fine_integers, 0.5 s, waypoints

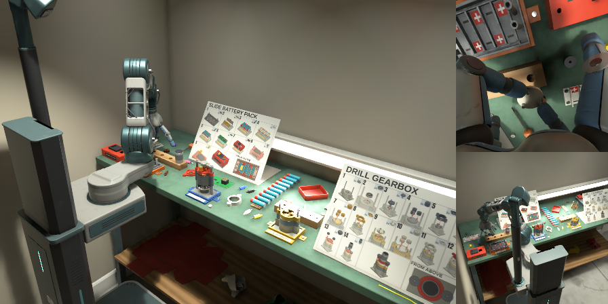R 480 257 76, 0 0 -100, 86 50 0, 28, tips 0 -23 128, 102 0 153, 0 24 128, -102 0 153. Base. Camera -574 -1098 791, 70 58 -41, 64 -77 1
48050,25657,7611,-15676,-27221,39,2816,0,-2290,12783,10239,0,15297,0,2426,12778,-10222,0,15329,0,0,0

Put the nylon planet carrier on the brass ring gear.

47916,22329,8843,-15474,-27343,60,1354,0,-2117,12609,10207,0,15311,0,2022,12539,-10268,0,15317,3,0,-4
